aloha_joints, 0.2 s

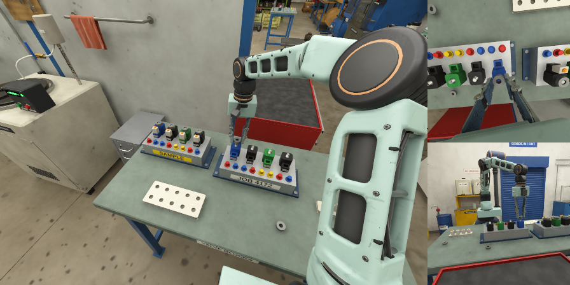R joints 2 36 38 84 -23 68 -150, 531 216 163, -1 0 -100, -16 99 1, 30. Torso joints 399. Base. Head 17 44. Camera -1 159 640, 69 21 -69, 29 -96 0
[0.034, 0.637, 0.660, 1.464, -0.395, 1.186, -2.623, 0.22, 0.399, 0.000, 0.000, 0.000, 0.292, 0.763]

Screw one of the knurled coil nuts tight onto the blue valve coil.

[0.031, 0.648, 0.655, 1.478, -0.402, 1.163, -2.616, 0.14, 0.399, 0.000, 0.000, 0.000, 0.292, 0.763]
